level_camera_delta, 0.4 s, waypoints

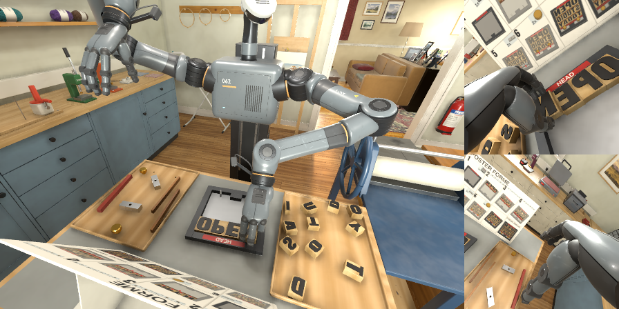R -286 145 545, 0 100 0, -29 0 -96, 96, tips 17 -13 122, 29 106 123, 6 107 125, -18 107 121. L 58 495 372, -1 100 0, 22 0 98, 45, tips 17 -16 123, 26 -78 124, 6 -78 124, -13 -42 57. Base. Camera 538, 1 55 84, 100 -2 0

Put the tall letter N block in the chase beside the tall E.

R500500500 L500510501496500501485t501487498i499507499m500506498r500501500 B500500500
